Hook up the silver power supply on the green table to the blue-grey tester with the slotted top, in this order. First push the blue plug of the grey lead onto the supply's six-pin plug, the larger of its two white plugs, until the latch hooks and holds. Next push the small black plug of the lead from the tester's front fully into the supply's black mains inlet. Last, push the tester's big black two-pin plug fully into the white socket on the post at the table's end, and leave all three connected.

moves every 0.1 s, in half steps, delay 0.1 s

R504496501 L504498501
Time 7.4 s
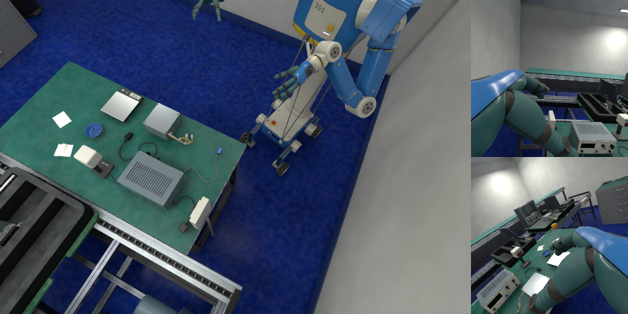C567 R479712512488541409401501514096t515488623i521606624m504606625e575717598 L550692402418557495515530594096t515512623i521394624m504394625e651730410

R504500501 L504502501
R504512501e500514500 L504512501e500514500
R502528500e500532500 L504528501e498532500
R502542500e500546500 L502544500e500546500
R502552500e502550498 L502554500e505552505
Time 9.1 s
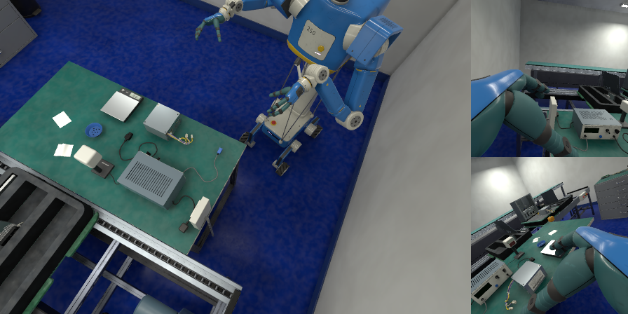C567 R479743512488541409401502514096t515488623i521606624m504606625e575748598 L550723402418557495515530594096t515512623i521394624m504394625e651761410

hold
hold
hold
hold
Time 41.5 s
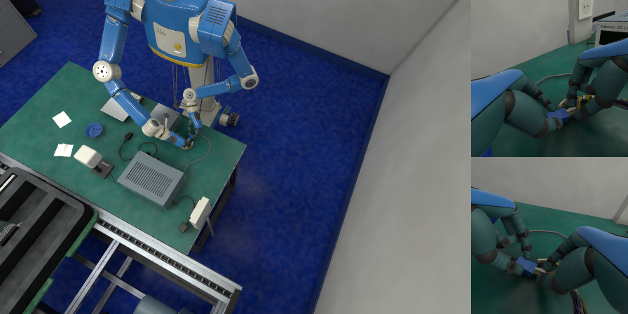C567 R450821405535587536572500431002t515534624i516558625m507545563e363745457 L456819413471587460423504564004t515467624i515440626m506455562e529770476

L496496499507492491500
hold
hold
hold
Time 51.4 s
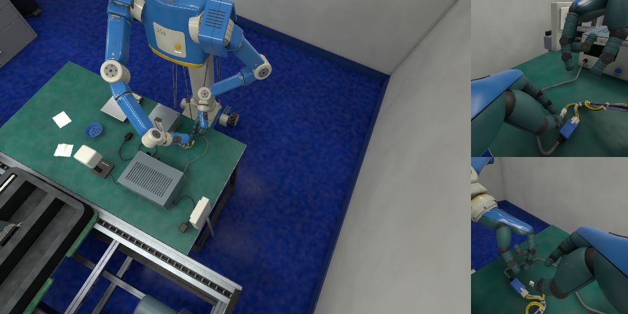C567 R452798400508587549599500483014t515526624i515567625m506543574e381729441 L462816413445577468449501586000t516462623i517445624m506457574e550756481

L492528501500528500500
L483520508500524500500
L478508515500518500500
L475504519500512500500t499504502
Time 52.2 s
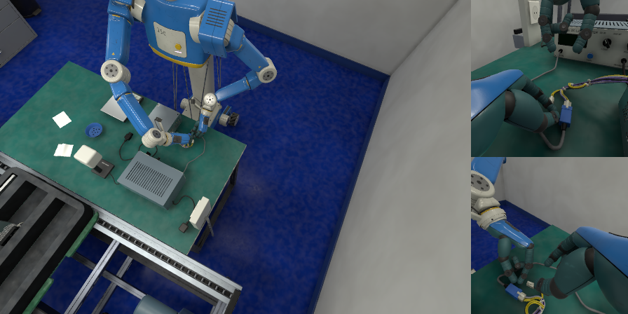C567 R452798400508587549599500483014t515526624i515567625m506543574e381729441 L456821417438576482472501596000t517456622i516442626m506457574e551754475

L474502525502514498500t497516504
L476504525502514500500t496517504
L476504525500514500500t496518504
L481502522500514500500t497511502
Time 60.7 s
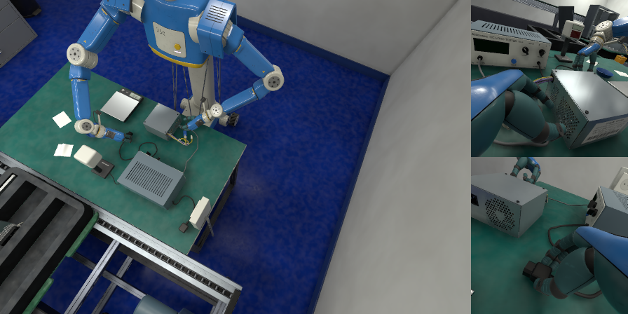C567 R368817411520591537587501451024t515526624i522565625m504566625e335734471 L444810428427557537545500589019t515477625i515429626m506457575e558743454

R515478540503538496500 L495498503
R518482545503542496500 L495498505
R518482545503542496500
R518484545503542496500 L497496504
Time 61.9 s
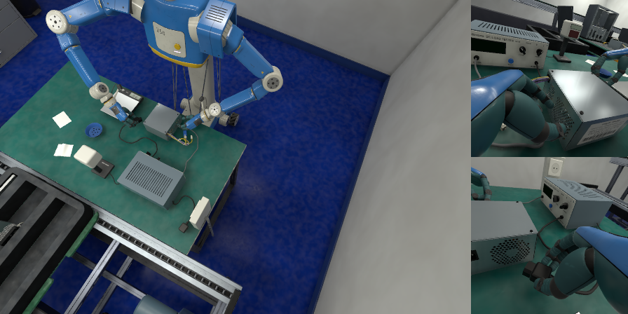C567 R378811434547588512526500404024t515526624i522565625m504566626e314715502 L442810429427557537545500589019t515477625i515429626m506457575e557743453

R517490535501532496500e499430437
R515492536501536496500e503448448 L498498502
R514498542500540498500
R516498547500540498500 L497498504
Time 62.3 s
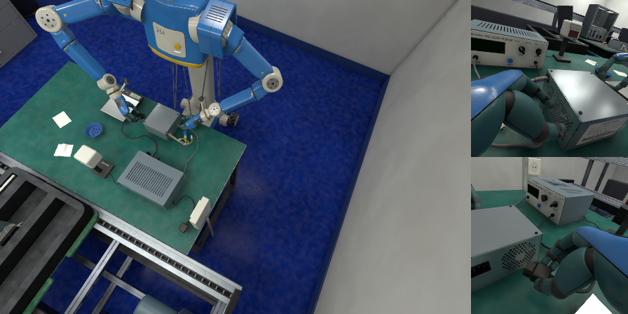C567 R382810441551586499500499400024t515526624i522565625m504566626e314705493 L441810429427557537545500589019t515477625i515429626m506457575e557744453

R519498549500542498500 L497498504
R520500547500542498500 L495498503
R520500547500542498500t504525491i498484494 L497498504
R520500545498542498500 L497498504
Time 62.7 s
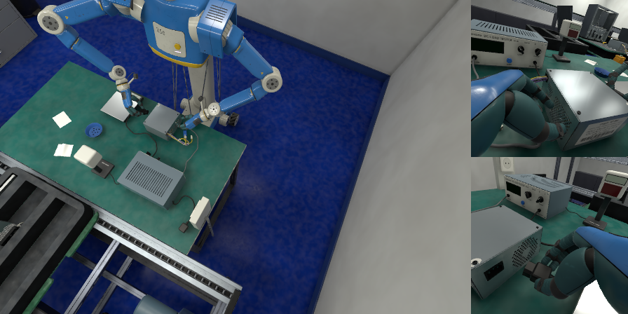C567 R385810448550585487476500403024t514526624i522565625m504566626e314709495 L441810430427557537545500589019t515477625i515429626m506457575e557744452

R522500545499542496500 L497498504
R527500538499540496500 L497498504
R532500531498536498500 L497498504
R534500515498524500500 L497498504
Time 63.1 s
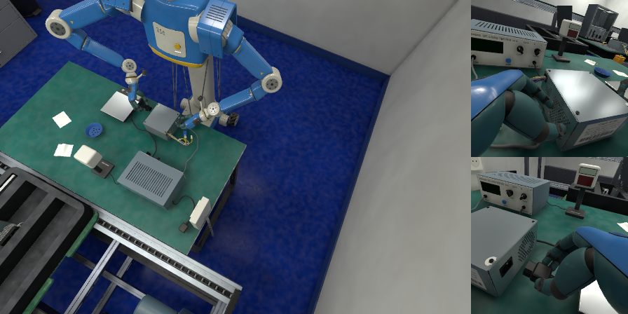C567 R390810455547584474451500413024t514527624i520565625m504566626e316720499 L440810430427557537545500589019t515477625i515429626m506457575e556744452

R533498498500512500500 L497498504
R523498493
hold
L500496502
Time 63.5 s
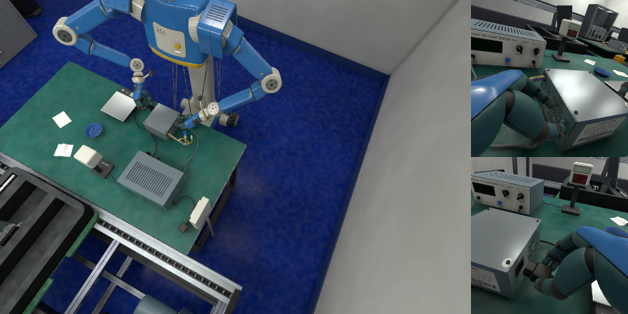C567 R395811454546584471447500415024t515527624i520565625m504566626e318725497 L440810430427557537545500589019t515477625i515429626m506457575e556744452

hold
hold
R504496501503502505500 L498498502
R508494501507504511500 L495498503
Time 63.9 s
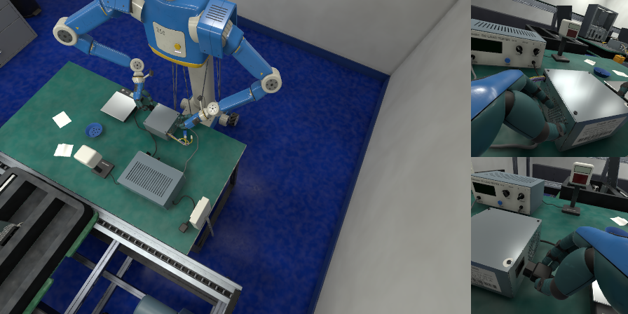C567 R395811454544585472446500416024t515527624i520565625m504566626e318725497 L439810431427557537545500589019t515477625i515429626m506457575e556744451

R510494499507504509500
R508496499
Rt505525492m501489495
R504498501
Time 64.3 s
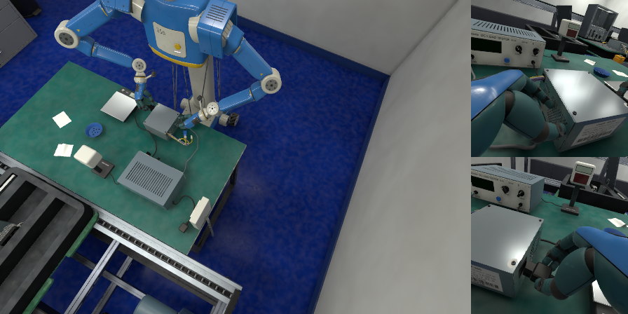C567 R396810454541587474445500416024t515526624i520565625m504566626e319727494 L439810431427557537545500589019t515477625i515430626m506457575e556744451

R504500503
R503502505e503504492
R503502506
R503502506500500502500
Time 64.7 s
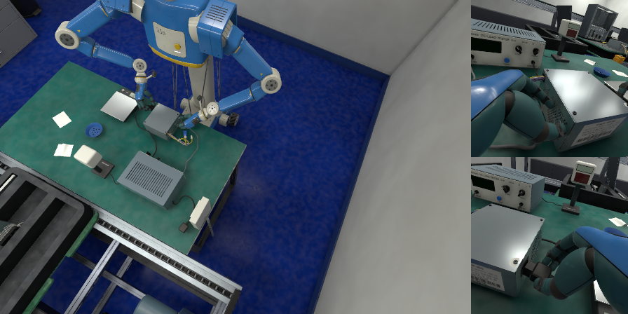C567 R397811454541587474445500416024t516526624i520565625m505565625e320727493 L439810431427557537545500589019t515477625i515429626m506457575e556745451

R504498503503496506500
R504494499507492511500
R505492495508490513500
R505492495508490513500 Li500499500
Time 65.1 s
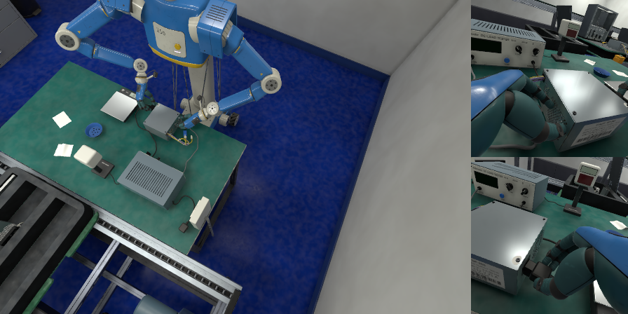C567 R397811454536591479450500414024t516526624i520565625m505565625e321727490 L439810431427557537545500589019t515477625i515429626m506457575e556745451

R507492495506492513500 Li500499499
R507492495505494511500
R505494497
R502494498t502525492m500490496
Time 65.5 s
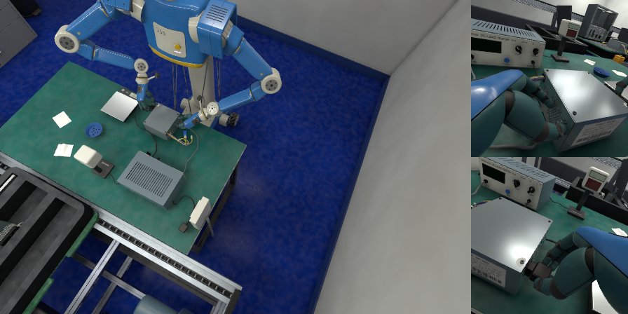C567 R398810453532593483453500412024t516526624i520565625m505565625e322726486 L439810431427557537545500589020t515477625i515429625m506457575e556745451

R500494500 Li500500501
R498494500
R498494500
R498496500 Li500501500
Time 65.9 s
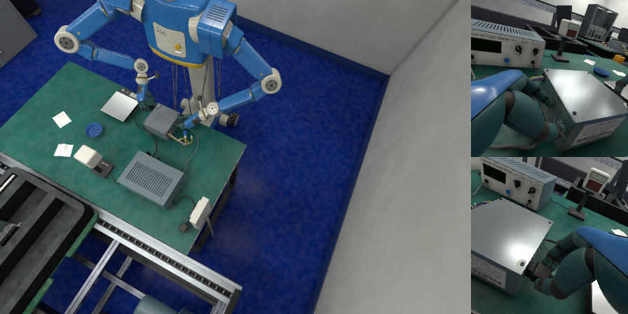C567 R398809452532593483453500412024t515526624i520565625m504565625e322725486 L439810431427557537545500589020t515477625i515428626m506457575e556745451

R500496500
R502498500
R504500501
R506500503
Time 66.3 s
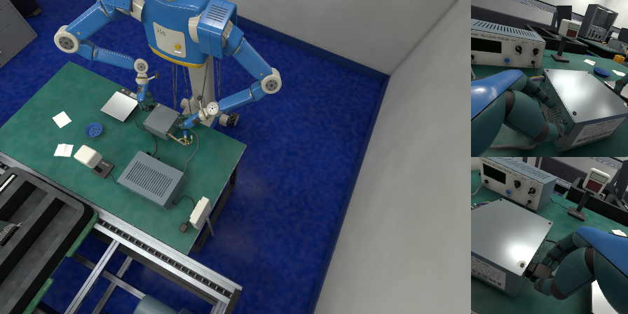C567 R398809452532593483453500412024t514526624i520565625m504566625e322726485 L439810431427557537545500589020t515477625i515429626m506457575e556745451

R506500503 Li500501500
hold
hold
R504498501
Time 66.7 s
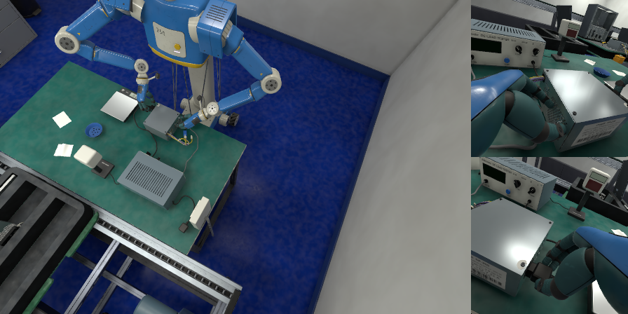C567 R398810452532593482453499412024t514526624i520565625m504566625e322726485 L439810431427557537545500589020t515478625i515429626m506457575e556744451

R502496500
hold
Rt506525492 Li500502499
R502496500
Lt501500499
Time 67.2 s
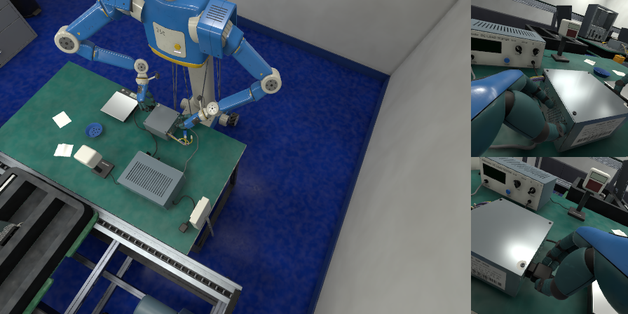C567 R398809452532593483453500412024t514526624i520565625m504566625e322726485 L439810431427557537545500589019t515477625i515430625m506457575e556744451

R502496498 Li500499500
hold
hold
R504498499 Lt500496500i500503500m500500499
R506498499 Lt500494500i500504500m500500497
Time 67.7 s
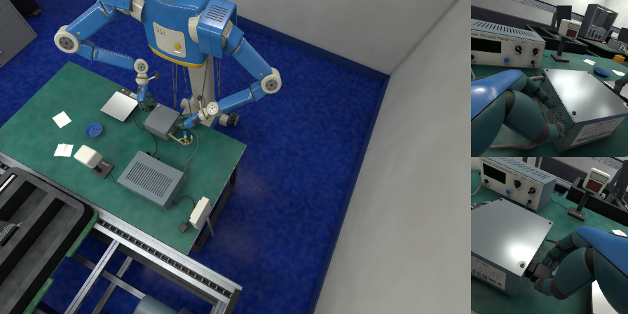C567 R398809452532593483453500412024t514526624i520565625m504566625e322726485 L439810431427557537545500589017t515476624i515431625m506457574e556745451

R508498499
Lm500500497
Lt501499500m500500497
Lt500501500m500500497
Lm500500497
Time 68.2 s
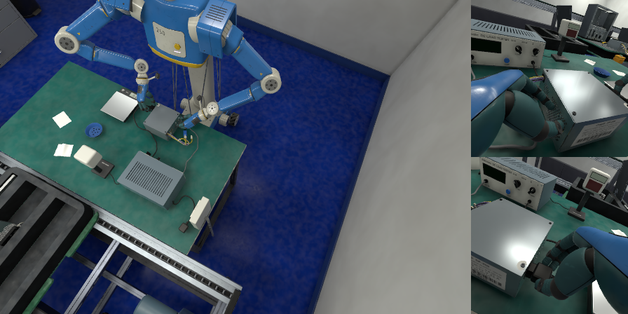C567 R398809452532593483453500412024t514526624i520565625m504566625e322726485 L439810431427557537545500589013t515473624i515433625m507457568e556744451

Li501500500
R506498499 Lt500502500i500499500m500499500
R502498500 Li500498500m500500501
R502498502 Lt500504501i499495501m500499504
Li500495501
R504498503 Li500495501m500499503
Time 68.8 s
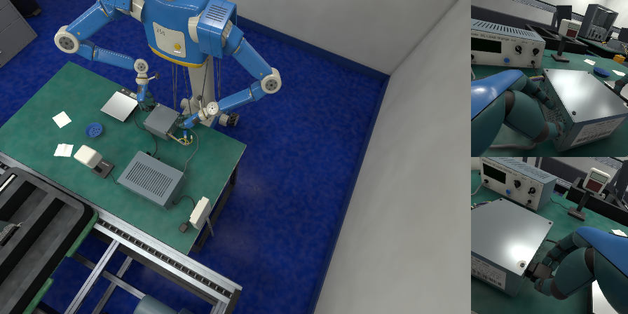C567 R398809452532593483453500412024t514526624i520565625m504566625e322726486 L439810431427557537545500589018t515476624i515430625m507456571e556745451

R504500503 Lm500500502
hold
R503500505 Lm500500502
R505500505 Lm500500502
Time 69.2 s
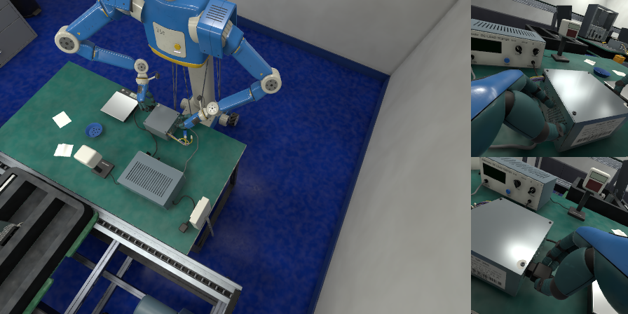C567 R398810452532593482453499412024t515526624i520565625m504566625e322726486 L439810431427557537545500589020t515477625i515428626m507456573e556744451

hold
Lm500501501
R502498502 Li500500499
R502498500
R502496498 Li500501500
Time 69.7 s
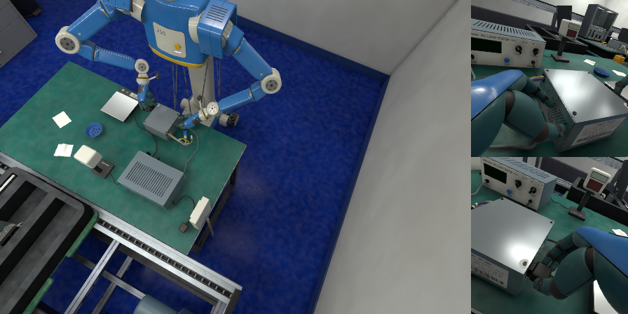C567 R399810452532593483453500412024t516526624i520565625m504565625e322727485 L439810431427557537545500589020t514477625i515428625m507457575e556745451

R502496498
Lt501500500
Li500501500
hold
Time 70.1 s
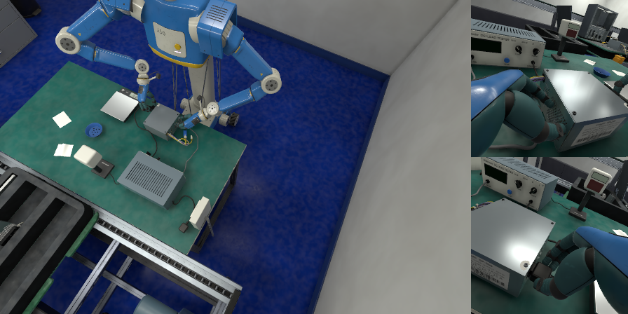C567 R399810452532593483453500412024t516526624i520565625m504565625e322727485 L439810431427557537545500589020t515477625i515428626m507457574e556745451

Li500501500
Rt505530489i500482494m500488495
Rt506539483i500476490m500485493
R502498500t506540482i499475490 L497498504
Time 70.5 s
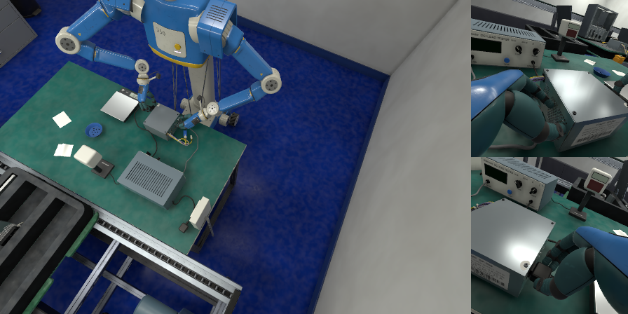C567 R399810452532593483453500412024t516526624i521565625m504565625e322727485 L439810431427557537545500589019t515477625i515429626m507457574e556745451

R506498499t506541481i498474489m501483492 L495498503
R508496499 L493498505
R510496497 L491498507
R517496496 L489498509
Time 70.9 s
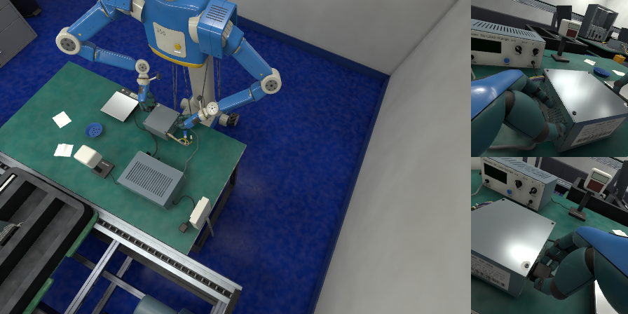C567 R399810451531593483452499412023t515526624i526564625m505565625e323727485 L439810431427557537545500589019t514477624i515429625m507457574e556744450

R523496495 L488498511
R525496493 L486498512t503500500
R529496492t505542481m499485494 L484500516
R531496492 L479500517500502502500t504501500
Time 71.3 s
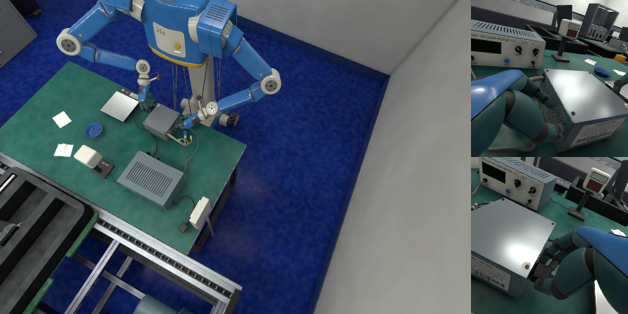C567 R400810451530594483451500413023t514526624i526563625m505565625e324728484 L438810430427558536545500589019t513477624i514429625m507457574e556744449

R529496492 Lt505501500
Li502501500
Lt506501501
hold
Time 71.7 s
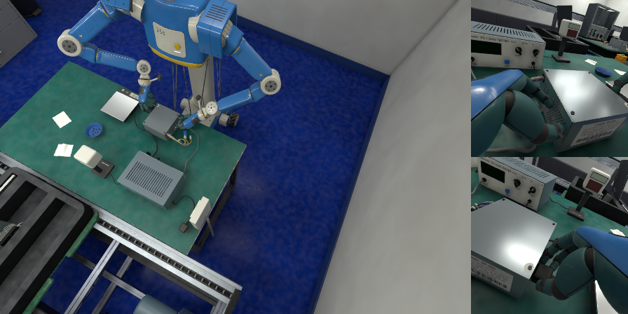C567 R400810450529594483450499413023t512526624i526563625m504565625e324729483 L438810430427559536544501590019t513477623i514428625m507457574e556744449

hold
R520498499499496496500 L490500515502502502500t507502501i502503500
R514498500500496498500e505500491 L497500508t507503501
R506498501500498500500e501496492 L501500504i503504501
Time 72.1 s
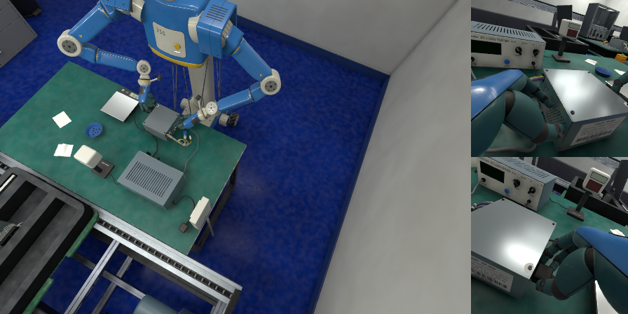C567 R400810450530594482450500413023t512526624i527563625m504566625e324728483 L438810430428559536545500589019t513476624i515428625m507457574e556744449

R500498502e501494496 L506498501500500500500t507503501
R498498502 L508496497
R500498502500500500500 L511496493i500502500
Lt499500500i499499499
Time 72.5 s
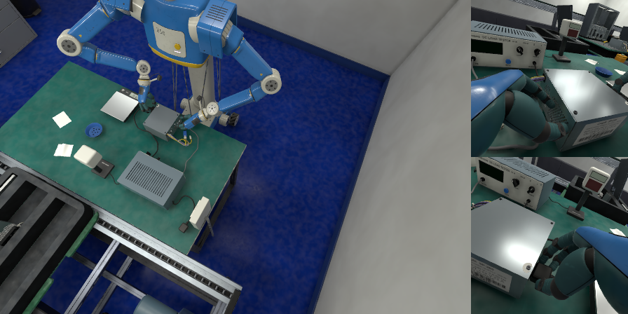C567 R399810450530594483450500413023t513526624i528563625m504566625e324728483 L440810429427559536545500589020t520479625i517431626m507457574e556743450

Lt496498500i498498500
R502498502498498502500 L502498500t495498500
Li499499500
hold
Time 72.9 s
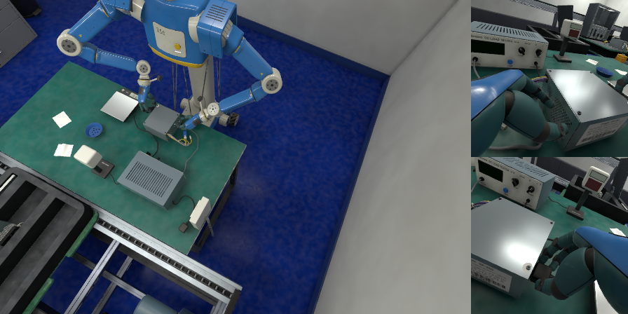C567 R400810450529594482450500414023t513526624i528563625m504566625e324728483 L440810429428559536545500589019t516478625i515429626m507457574e557743450

R500498502500500500500t505538485i492476490m500486494
Rt502518495i496490497m500494498 L501490492497498506500
Rt500499500i502500500m500501500 L503478478496492516500
Rt502497500i506502500m501502500 L505468466493490521500
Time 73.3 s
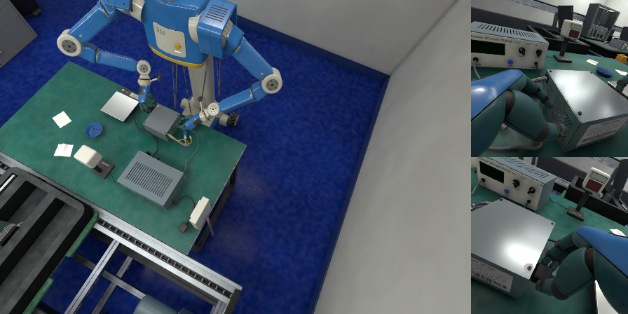C567 R400810450530594483450500413024t512526624i523564625m504566625e324728483 L441809427426557535544502590019t515477625i515430625m507457574e557745455

Rt501496500i503504500m500504500 L508464461493488521500
R500490502498500502500t501489500i501513500m500512500 L508460457491488521500
R500480500496502501500t501488500i498516500m500515500 L508458455493486519500
R498468498494502503500t502492500i496511500m500510500 L509456453493486519500
